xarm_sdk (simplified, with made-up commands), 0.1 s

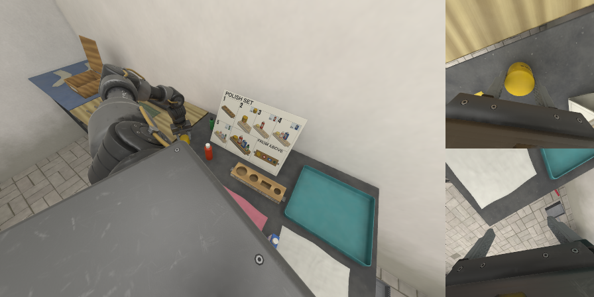R 383 -331 200, 0 0 -100, 100 0 0, 110. L 294 695 39, 0 0 -100, 96 -26 0, 53. Base. Camera 97 60 715, 39 49 -78, 79 -62 0
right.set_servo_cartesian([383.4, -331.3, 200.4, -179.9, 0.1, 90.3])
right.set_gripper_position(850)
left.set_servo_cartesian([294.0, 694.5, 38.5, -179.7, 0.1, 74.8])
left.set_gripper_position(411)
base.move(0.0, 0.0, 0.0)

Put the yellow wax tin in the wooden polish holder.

right.set_servo_cartesian([383.5, -331.4, 200.3, -179.9, 0.1, 90.3])
left.set_servo_cartesian([294.2, 693.3, 48.3, -180.2, 0.3, 74.8])
left.set_gripper_position(342)
